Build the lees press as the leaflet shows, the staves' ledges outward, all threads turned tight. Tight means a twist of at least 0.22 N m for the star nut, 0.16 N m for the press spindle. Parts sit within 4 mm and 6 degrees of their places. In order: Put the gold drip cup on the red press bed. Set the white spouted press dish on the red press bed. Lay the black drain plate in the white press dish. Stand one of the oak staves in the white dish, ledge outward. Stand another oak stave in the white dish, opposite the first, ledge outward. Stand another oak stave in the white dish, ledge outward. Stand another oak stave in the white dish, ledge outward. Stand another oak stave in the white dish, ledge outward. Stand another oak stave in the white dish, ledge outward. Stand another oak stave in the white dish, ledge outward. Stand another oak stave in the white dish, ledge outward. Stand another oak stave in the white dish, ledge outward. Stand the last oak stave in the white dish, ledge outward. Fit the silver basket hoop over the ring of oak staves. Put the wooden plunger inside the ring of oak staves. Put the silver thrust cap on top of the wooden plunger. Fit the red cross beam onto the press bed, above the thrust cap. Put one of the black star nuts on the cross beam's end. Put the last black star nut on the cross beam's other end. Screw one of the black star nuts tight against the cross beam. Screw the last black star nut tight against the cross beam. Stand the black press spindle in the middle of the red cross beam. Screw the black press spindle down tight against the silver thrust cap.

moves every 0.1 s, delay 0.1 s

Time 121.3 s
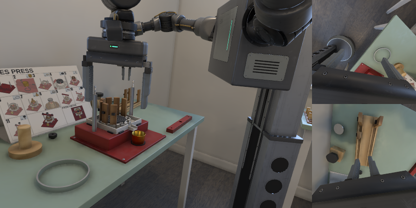C515 R455555583501600500600499498025e512463583 L481530359500600500401500514110e517441314

R499521537501522500500
R499525524501518500500
R499523512501513501500
R499514503500507501500
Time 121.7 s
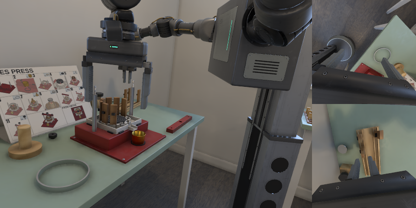C515 R455564597501600500595499470025e510471582 L481530359500600500401500514110e517441314

hold
hold
hold
hold
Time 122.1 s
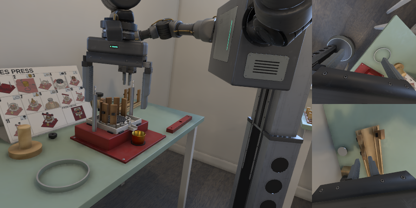C515 R455566597500600500594500466025e510474582 L481530359500600500401500514110e517441314

hold
hold
hold
hold
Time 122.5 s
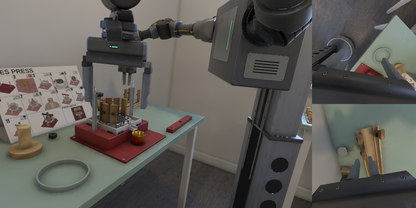C515 R455566597500600500594500466025e510474582 L481530359500600500401500514110e517441314

R500500499
hold
hold
hold
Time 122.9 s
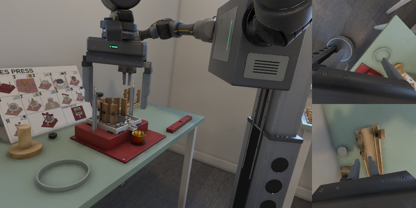C515 R454566597500600500594500466025e510474582 L481530359500600500401500514110e517441314

R500506500
R500513500
R499521499500501500500
R499525500
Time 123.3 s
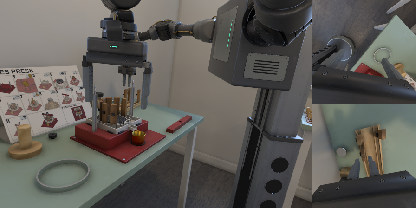C515 R454570597500600500594500466025e509475581 L481530359500600500401500514110e517441314

R500523500
R500517500
R500509500
hold
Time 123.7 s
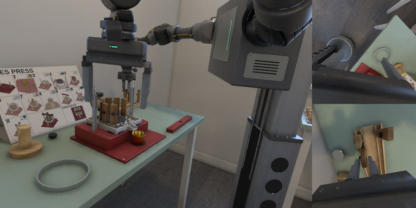C515 R454578597501600500594499465025e508482579 L481530359500600500401500514110e517441314

hold
hold
hold
R500500500500500500475
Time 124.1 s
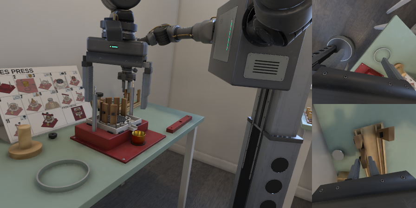C515 R454579597500600500594500465025e507482579 L481530359500600500401500514110e517441314

hold
hold
hold
hold
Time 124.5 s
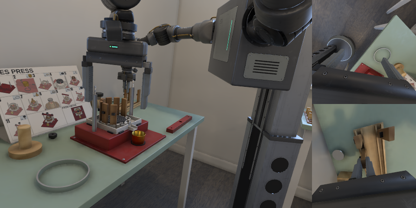C515 R454579597500600500594500465012e507482579 L481530359500600500401500514110e517441314

hold
R501496500
R501489500
R500477500500497500500
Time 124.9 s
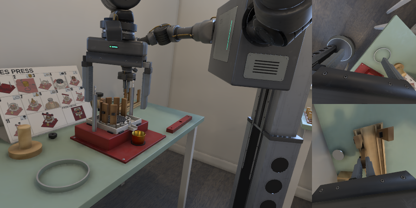C515 R454578597500600500594500465011e508482579 L481530359500600500401500514110e517441314

R500463499500490500500
R501454490500481500500
R503450476500473500500
R504457460500469500500
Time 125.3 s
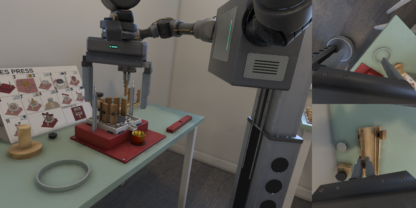C515 R455562594500600500599500484011e511472582 L481530359500600500401500514110e517441314

R505471447500469499500
R505483439500471499500
R505488435500472499500
R505489434499473500500
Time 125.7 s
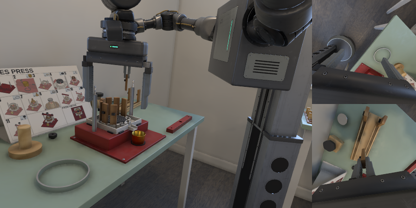C515 R457550571500600501596500528011e514461584 L481530359500600500401500514110e517441314

R506489434499473500500
R506489434499472499500e482486479
R506489433500472499500
R505489433500473499500
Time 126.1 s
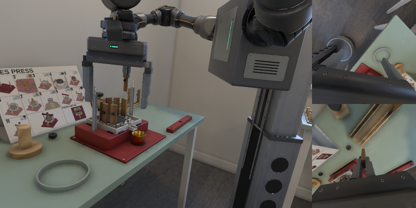C515 R460546544500600501577500564011e509456578 L481530359500600500401500514110e517441314

R505489434499473500500
R506490435499473500500
R506489435499473500500e477487460
R506489436500473499500e478486457
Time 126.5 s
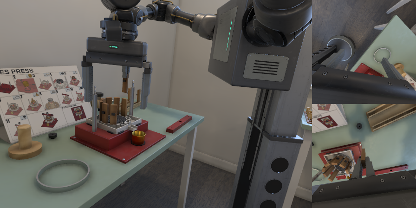C515 R463541516499600500546500589011e499452564 L481530359500600500401500514110e517441314

R505489435500473500500e479487453
R505489435500473500500e482488451
R505489436499473500500e485489449
R506491437499473499500
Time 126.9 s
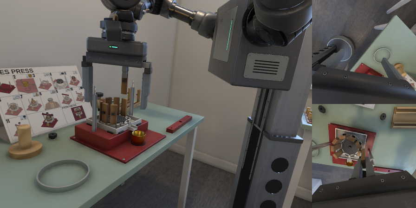C515 R466536488499600500507500600011e491446544 L481530359500600500401500514110e517441314

R506495440500472500500
R505510448500471500500
R503529461499469500500
R501544477499471500500
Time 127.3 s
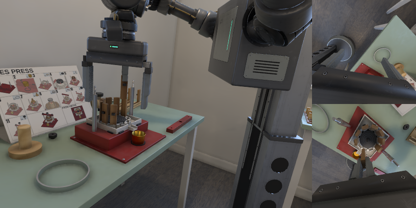C515 R469538465500600500465500594011e486444521 L481530359500600500401500514110e517441314

R501550492499475500500
R500544500499482500500
R500531502500489501500e496517496
R500516501500495501500
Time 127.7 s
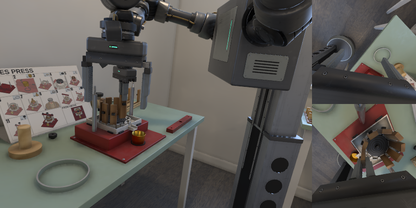C515 R470555460501600499438501578011e483457513 L481530359500600500401500514110e517441314

R501506500
hold
hold
hold
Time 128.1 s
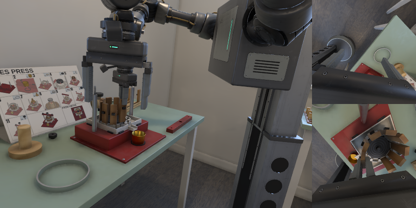C515 R470559460500600499434500575011e482459513 L481530359500600500401500514110e517441314

hold
hold
R501501501
R501503501
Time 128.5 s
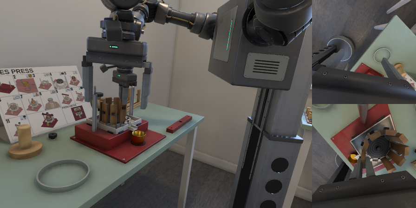C515 R470559461500600499434500575011e482459513 L481530359500600500401500514110e517441314

R500504501
R500505500
R500507500
R500509500
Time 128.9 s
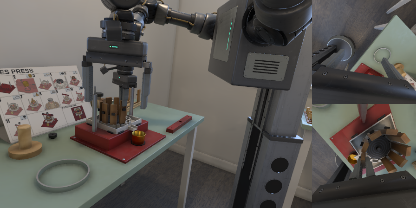C515 R470561461500600499434500575011e482460513 L481530359500600500401500514110e517441314

R500510500
R500510500
R500506501
hold
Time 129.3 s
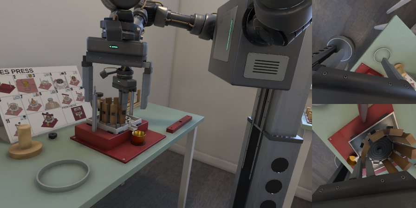C515 R470566461500600499434500575011e482463512 L481530359500600500401500514110e517441314

hold
hold
R500500500501500499514
hold
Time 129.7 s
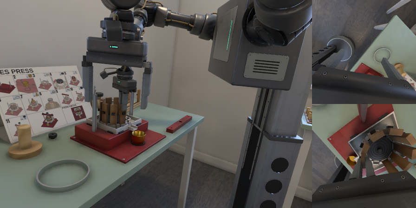C515 R470566461500600499434500575011e482464512 L481530359500600500401500514110e517441314

R500500500500500500500
hold
R501496501
R501490500
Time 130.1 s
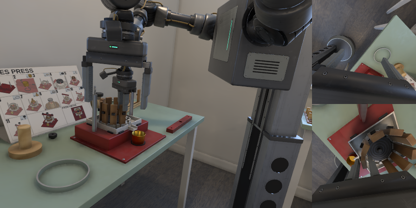C515 R470566461500600500434500575025e482464512 L481530359500600500401500514110e517441314

R500480500
R500470501500499500500
R499466508500497500500
R498470519500496500500
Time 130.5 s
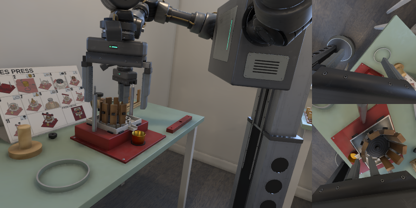C515 R470556461500600500433500575025e482458513 L481530359500600500401500514110e517441314

R496477529500496500500
R495486535500496500500e508484529
R494493540500495499500
R494497545500495499500
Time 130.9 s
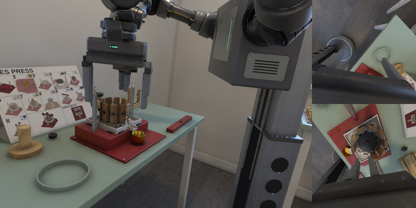C515 R468547474500600500429500570025e485449524 L481530359500600500401500514110e517441314

R493499551500496500500
R492500557500495500500
R492500562500494500500
R492500564501494500500e519497542
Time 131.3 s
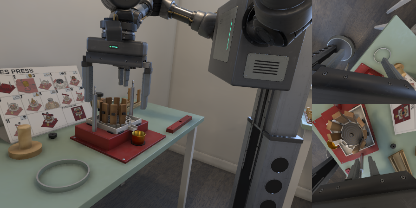C515 R464547493500600499424500566025e489448541 L481530359500600500401500514110e517441314

R492500563501495500500e520503542
R493501561500495500500e521509542
R497504562500494500500e522516542
R501506564500494500500e524515540
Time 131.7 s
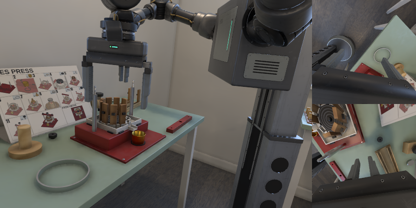C515 R460547523500600499419501558025e498449560 L481530359500600500401500514110e517441314

R506509562501494500500
R511512560501494500500
R514514559500494500500e529518534
R516515559500495500500e531520533
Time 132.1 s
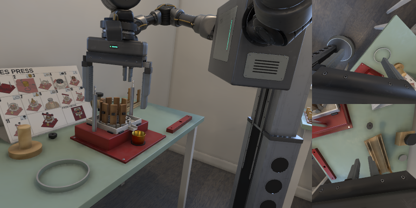C515 R462552550500600500414500550025e508455577 L481530359500600500401500514110e517441314

R517516559501495500500e529515527
R517516559501494500500e528517524
R517516558500494500500
R517516559500495500500
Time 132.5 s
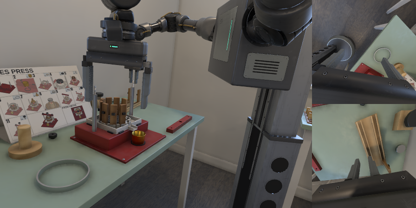C515 R469558575500600500410501543025e520463589 L481530359500600500401500514110e517441314

R515515555501495501500e521516514
R514514550501495501500
R512511540500496500500
R508506527500497500500
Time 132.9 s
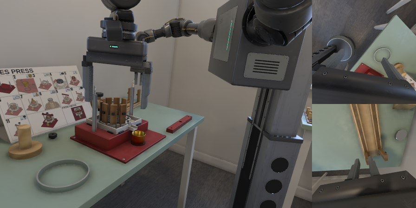C515 R475565598500600500407500536025e530469596 L481530359500600500401500514110e517441314

R503503514
hold
hold
hold
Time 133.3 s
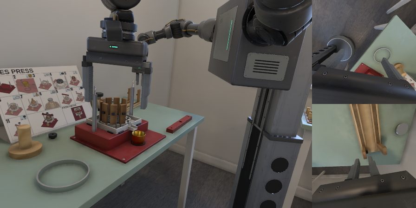C515 R476566604500600499406500535025e531470597 L481530359500600500401500514110e517441314

hold
hold
R500506500
R499514500
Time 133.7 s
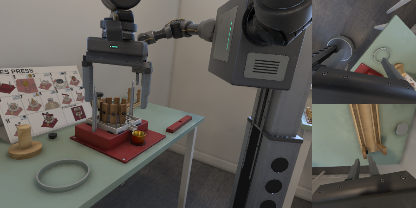C515 R476566604500600500406500535025e531470597 L481530359500600500401500514110e517441314

R499522500
R498526500
R499524500
R500517500
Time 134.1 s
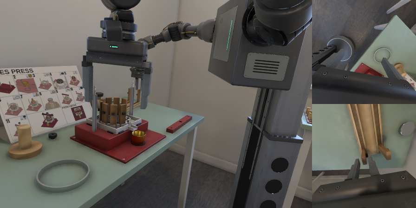C515 R475576604500600500406500535025e528475596 L481530359500600500401500514110e517441314

R501508500
hold
hold
R500500500
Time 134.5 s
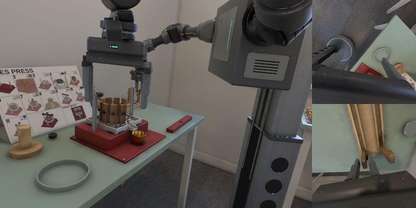C515 R475579604500600500406500535025e527477595 L481530359500600500401500514110e517441314

hold
hold
hold
R500500500500500500475
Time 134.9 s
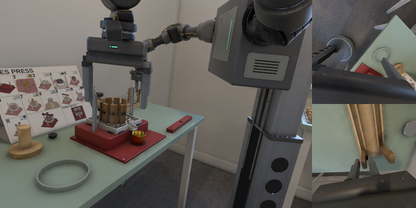C515 R475579604500600500406500535025e527477595 L481530359500600500401500514110e517441314

hold
hold
hold
hold
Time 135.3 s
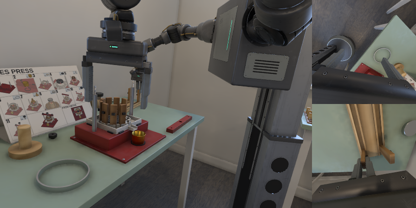C515 R475579604500600500406500535011e527477595 L481530359500600500401500514110e517441314

hold
R500496499
R500489499
R499482498501501500500
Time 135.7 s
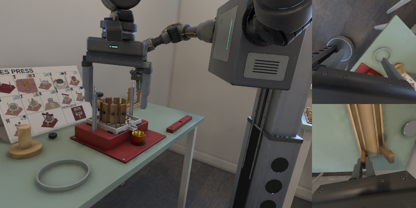C515 R475578604500600500406500535011e527477595 L481530359500600500401500514110e517441314

R498477495501504500500
R495476490500507500500
R492479484499511500500
R490484480500513499500
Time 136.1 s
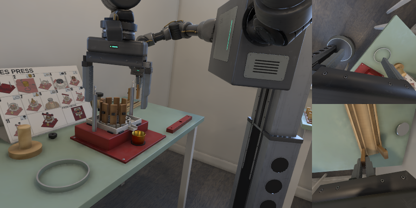C515 R474570602499600500408499540011e529473596 L481530359500600500401500514110e517441314

R488486479500515499500
R486485475500517500500
R484482469500521500500
R481478462500525500500
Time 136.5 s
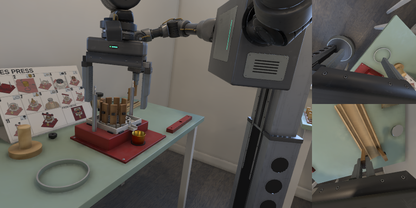C515 R469562590500600500422500562011e526470594 L481530359500600500401500514110e517441314

R477474456500530500500e477484483
R474472452500533500500e473478478
R474471450500534500500e472475474
R474471450500535500500e472476471
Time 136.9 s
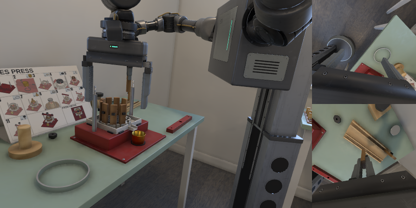C515 R459551571500600500456500590011e517464587 L481530359500600500401500514110e517441314

R475471450500535500500e471477467
R475472450500535500500e473475464
R476473450500535500500e474478462
R481475446500536500500e478480463
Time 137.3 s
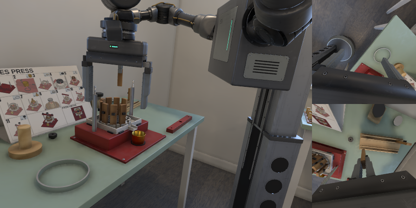C515 R449539550500600500506499600011e505454573 L481530359500600500401500514110e517441314

R492480443500537500500e484481468
R505486441499537500500e489484474
R516493441499537500500e492489480
R523498443500535500500e493492482
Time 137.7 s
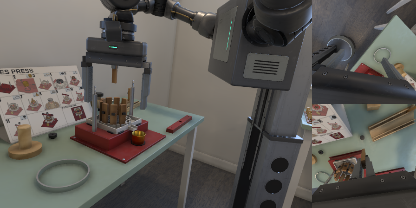C515 R448532525500600500557500582011e498446558 L481530359500600500401500514110e517441314

R525500443500535500500e491495480
R525500443499535500500e491492475
R525500442499535500500e490493472
R526500443499534500500e488499470
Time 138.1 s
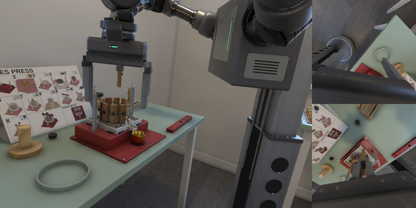C515 R459532501500600500590500544011e494442549 L481530359500600500401500514110e517441314

R526500444499534500500e487502467
R523505449499531499500e489498463
R520513454499528499500e489502462
R516524464500522500500
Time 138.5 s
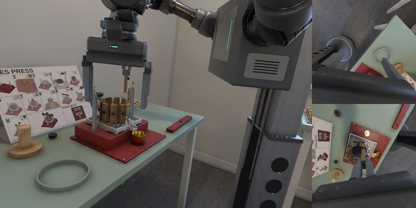C515 R470533478500600500600500498011e490441534 L481530359500600500401500514110e517441314

R511537476500515500500
R506545487499509500500
R502546496
R500539500
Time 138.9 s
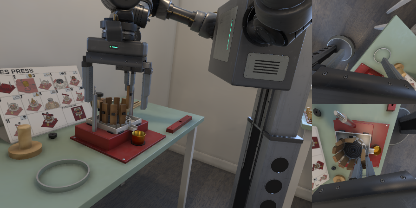C515 R474549469500600500598499478011e484452524 L481530359500600500401500514110e517441314

R501527500
R501514500
hold
R500501500
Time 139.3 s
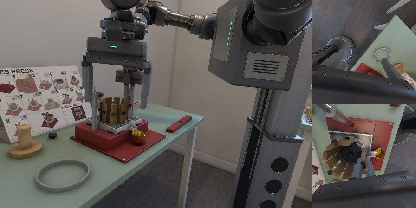C515 R475559469500600499598500478011e482461523 L481530359500600500401500514110e517441314

Re501495497
hold
hold
hold
